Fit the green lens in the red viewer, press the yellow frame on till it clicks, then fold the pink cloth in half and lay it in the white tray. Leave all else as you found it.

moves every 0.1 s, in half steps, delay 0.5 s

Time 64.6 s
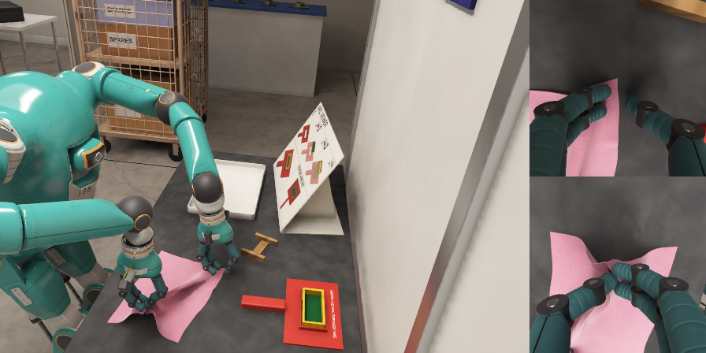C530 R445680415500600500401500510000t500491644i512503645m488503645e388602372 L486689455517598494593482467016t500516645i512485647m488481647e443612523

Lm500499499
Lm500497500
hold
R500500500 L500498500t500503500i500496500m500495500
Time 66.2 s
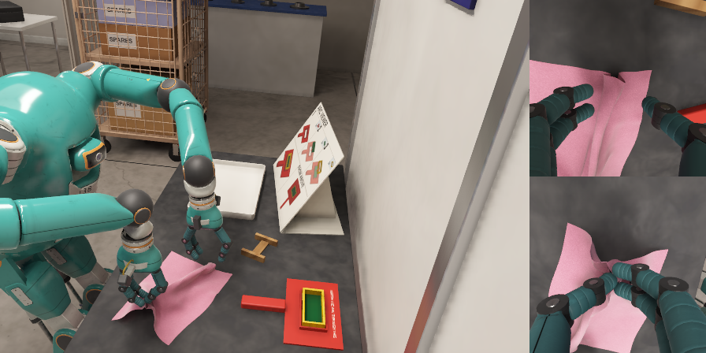C530 R446676415500600500401500510000t500491644i512503645m488503645e387600372 L475678456510599496594490466050t500534645i512467646m488467647e445601527

hold
R500500500 L501502499500500500500
hold
hold
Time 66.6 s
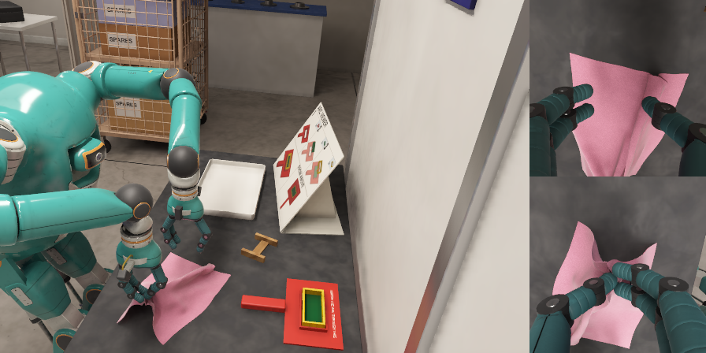C530 R445673415500600500401500510000t500491644i512503645m488503645e387599372 L462674460501600499596498471050t500534645i512467646m488467647e446596530

L494518503500510500500e500502500
L487536507500518500500
L483550508500524500500
L484554506499526501500
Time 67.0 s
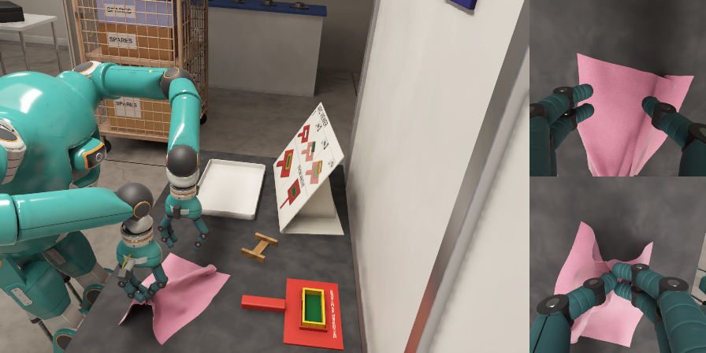C530 R446673414500600500401500510000t500491644i512503645m488503645e387599372 L461674460500600500596500472050t500534645i512467646m488467647e446596530

L487550504499518501500
L494542503
L499530501
L499520501
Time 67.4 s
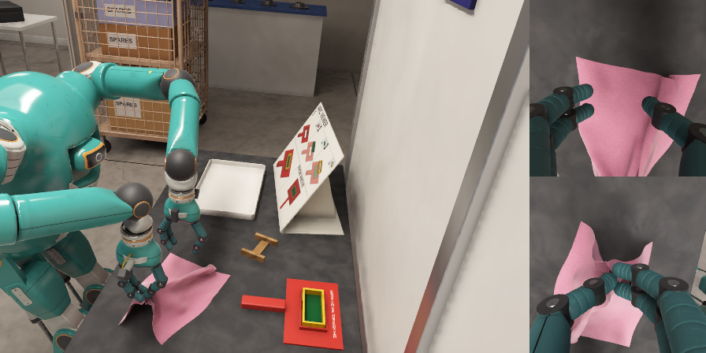C530 R446673415500600500401500510000t500491644i512503645m488503645e387599372 L460678460500600500594500465050t500534645i512467646m488467647e446597530

L487508501500492500500
L473504503500484500500
L464504506501482501500
L461504508501480501500t500498500i500500501
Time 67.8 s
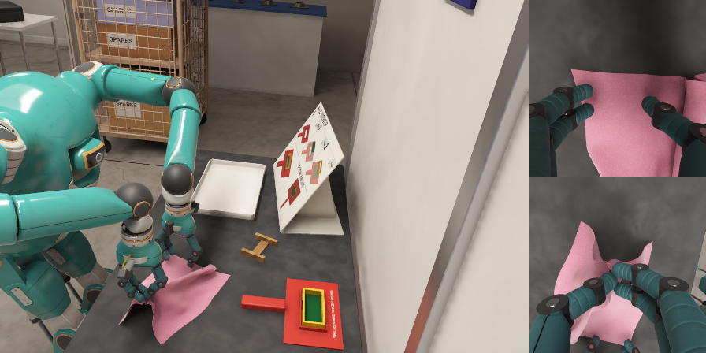C530 R446673415500600500401500510000t500491644i512503645m488503645e387599372 L457688461500600500589500454050t500534645i512467646m488467647e447603531

L460504507501480501500t500497500m500498501
L462504506501480501500t500498500m500500501
L462504503501480501500t500495499i500502500m500503500
L460504501501480501500t500493499i500503500m500504500
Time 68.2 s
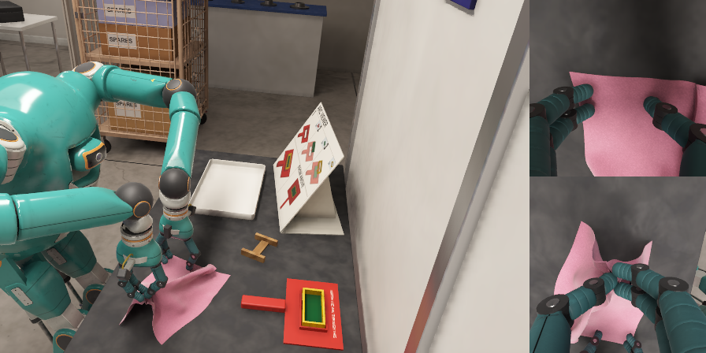C530 R446673415500600500401500510000t500491644i512503645m488503645e387599372 L455690462500600499591499459051t500536646i512467646m488468646e447603531

L462504500501482501500t500494499i500502500
L466502502501484501500
L479490501t500497500
L492474500
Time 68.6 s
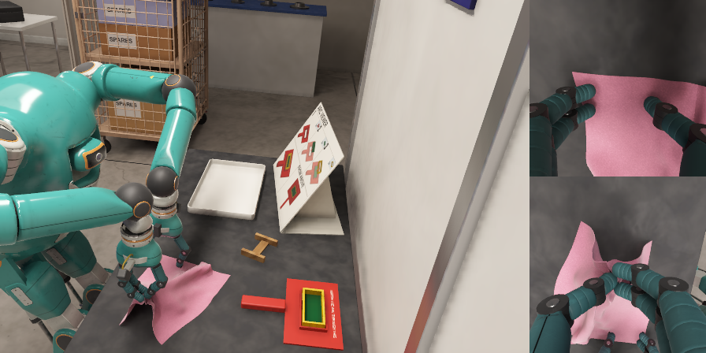C530 R446673415500600500401500510000t500491644i512503645m488503645e387599372 L448690463500600499596500472050t500536646i512470646m488469646e447600531

L503454500500504500500t500503500i500495500m500493500
L510444499500508500500i500494500
L531448496500510500500
L557458491500512500500
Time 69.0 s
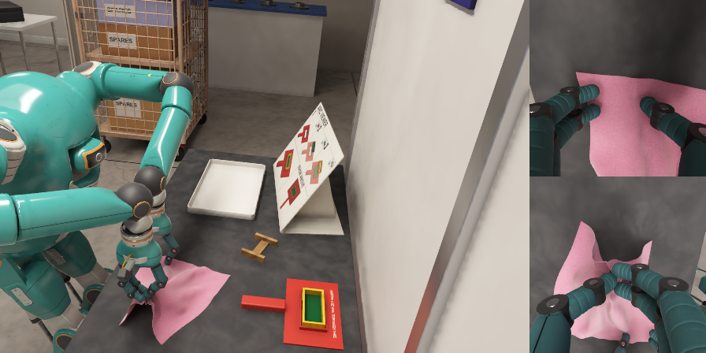C530 R446673415500600500401500510000t500491644i512503645m488503645e387599372 L441690463500600500599500485041t500532645i512473646m488474646e446598529

L573468490500512500500
L574474489500512500500
L558482490500510500500
L538488494500506500500
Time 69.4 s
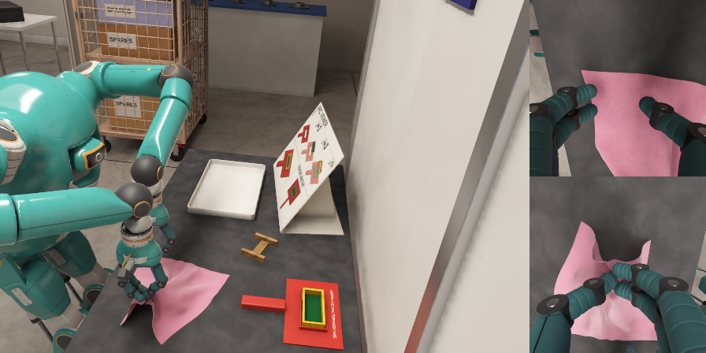C530 R446673415500600500401500510000t500491644i512503645m488503645e387599372 L440682463500600500599500483046t500532645i512469646m488469646e446593531

L520494498
L507498499
hold
hold
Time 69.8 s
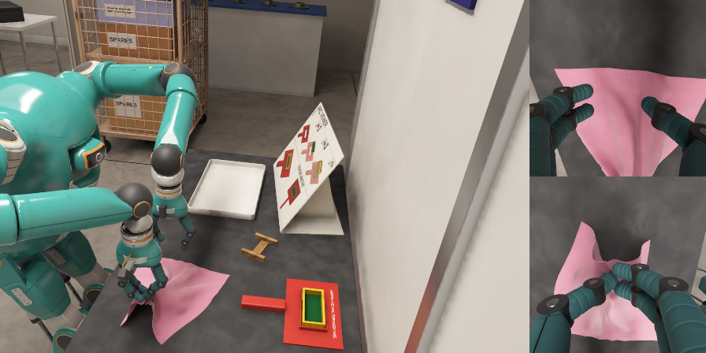C530 R446673415500600500401500510000t500491644i512503645m488503645e387599372 L454674461500600500597500475050t500534645i512467646m488467646e446594532

L499518496t500508500i500493500m500492500
L498538491
L495556488500498500500
L493562490
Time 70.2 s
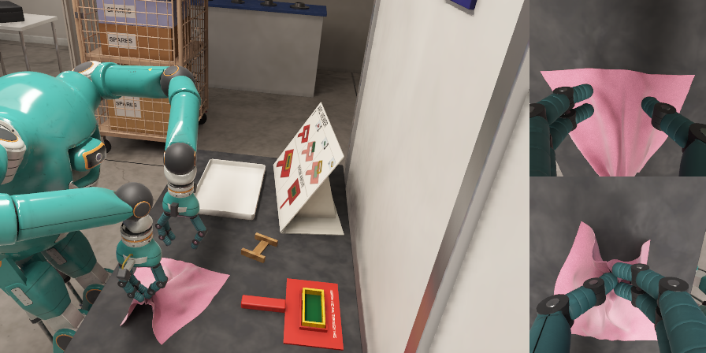C530 R446673415500600500401500510000t500491644i512503645m488503645e387599372 L460672460500600500596501472050t500534645i512467646m488467646e446595531

L496556493499498499500m500499500
L500542497
L500530500
L499522501
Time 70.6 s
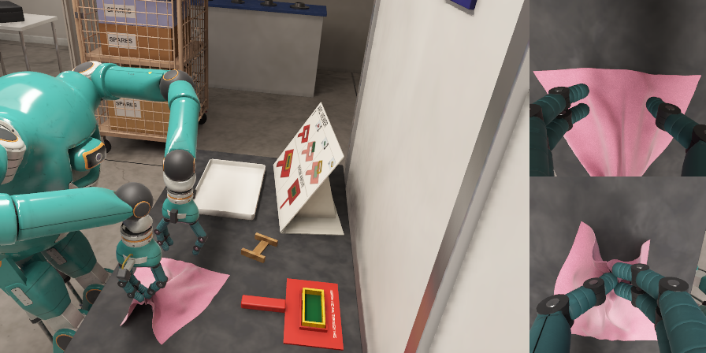C530 R446673415500600500401500510000t500491644i512503645m488503645e387599372 L459678459500600500596500472061t500540645i512462646m488461646e446597530

L500510500
hold
Lt500500501
Li500499501
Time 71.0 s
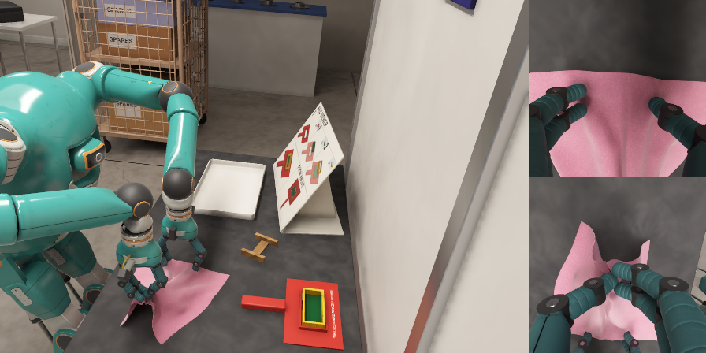C530 R446673415500600500401500510000t500491644i512503645m488503645e387599372 L459689458500600500596500473064t500541645i512460646m488460646e446604527

Lt500495501i500504501m500504501
Lt500488500i500512500m500512500
L500504500i500512500m500512500
Lt500488500i500512500m500512500
Lt500487500i500512500m500512500
Lt500497500i500502500m500501500
Lt500493498i500506499m500504499
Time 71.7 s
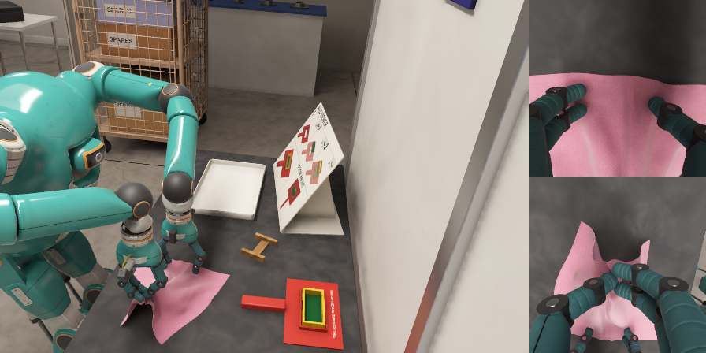C530 R446673415500600500401500510000t500491644i512503645m488503645e387599372 L459690458500600500596500473064t500541646i512460646m488460646e445606527

Lt500491497i500507498m500505498
hold
hold
Lm500503500
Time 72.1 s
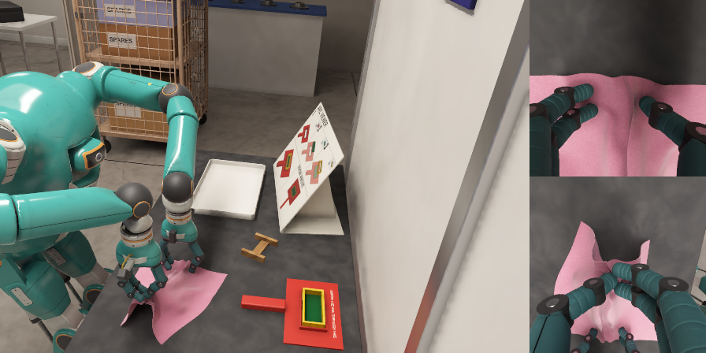C530 R445673415500600500401500510000t500491644i512503645m488503645e387599372 L459690458500600500596500473042t500530646i512469647m488473647e445606527

Lt500498500i500505500
Li500505500
Lt500498500i500506500m500502500
hold
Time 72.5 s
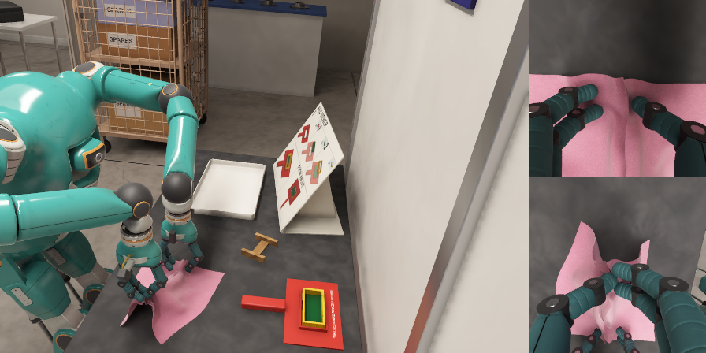C530 R445673415500600500401500510000t500491644i512503645m488503645e387599372 L458690458500600500596500473029t500522644i512472646m488478645e445606527

Lt500498500i500507499m500502500
Lt500497500i500507499m500502500
Li500507499m500502500
Lt500497500i500507500m500503500
Li500507499
Lt500498499i500507499m500503499
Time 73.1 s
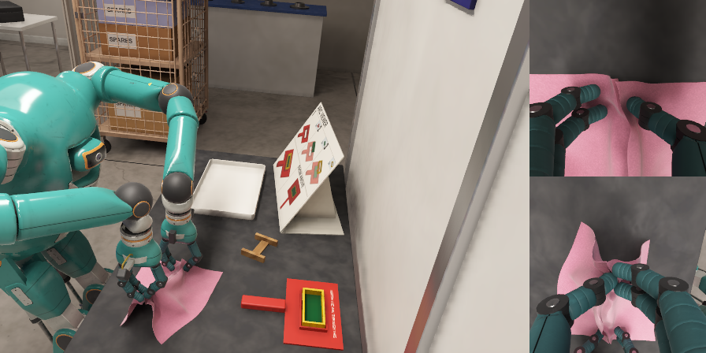C530 R445673415500600500401500510000t500491644i512503645m488503645e387599372 L458690458500600500596500473022t500518644i512474646m488482645e445606527

Lt500498500i500507499m500503500
L503504500t500498499
Lt500498500
Lt500498500i500505500m500502500
hold
